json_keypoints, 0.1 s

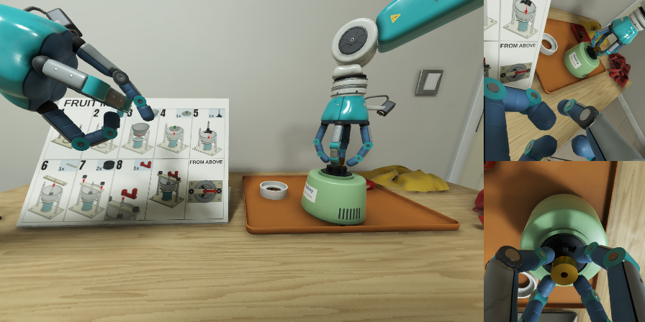R 497 -238 128, -1 0 -100, -70 72 1, 31, tips 0 -22 122, 23 0 123, 0 22 122, -22 0 123. L 394 105 216, 45 -76 -47, 23 -41 88, 6, tips 0 0 123, 19 0 91, 0 -19 91, -19 0 91. Base. Camera 170 -7 207, 97 -7 -24, -7 -100 0
{"right": {"points": [497.9, -238.7, 247.8, 515.0, -256.8, 127.6, 479.2, -219.9, 128.0], "thumb": [0.0, -22.4, 122.1], "index": [22.5, 0.0, 122.5], "middle": [0.0, 22.4, 122.4], "ring": [-22.5, 0.0, 122.6]}, "left": {"points": [339.6, 196.3, 273.0, 396.6, 99.9, 227.8, 390.7, 110.6, 205.0], "thumb": [0.0, -0.1, 123.2], "index": [19.1, 0.0, 91.2], "middle": [0.0, -19.4, 91.0], "ring": [-19.1, 0.0, 91.2]}, "base": [0.0, 0.0, 0.000]}

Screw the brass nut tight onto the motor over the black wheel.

{"right": {"points": [497.4, -237.4, 248.0, 522.8, -247.3, 128.0, 471.2, -227.7, 128.1], "thumb": [0.0, -24.2, 122.6], "index": [24.5, 0.0, 123.2], "middle": [0.0, 24.3, 123.1], "ring": [-24.2, 0.0, 123.2]}, "left": {"points": [339.5, 196.6, 273.1, 396.4, 100.2, 227.8, 390.6, 110.8, 205.2], "thumb": [0.0, -0.5, 123.6], "index": [19.2, 0.0, 91.1], "middle": [0.0, -19.6, 91.6], "ring": [-19.2, 0.0, 91.1]}}
